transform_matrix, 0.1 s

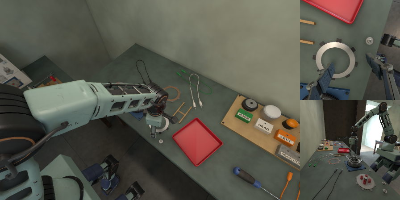R 484 -70 40, -3 2 -100, -89 -46 2, 85. Base. Camera 316 -253 689, 35 41 -84, 66 -75 -9
matrix: 0.461 -0.887 -0.031 0.484 -0.887 -0.462 0.025 -0.070 -0.036 0.016 -0.999 0.040; gripper: 0.085
base: 0.000 0.000 0.000

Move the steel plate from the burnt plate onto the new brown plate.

matrix: 0.406 -0.914 -0.011 0.479 -0.914 -0.407 0.003 -0.073 -0.007 0.009 -1.000 0.034; gripper: 0.052
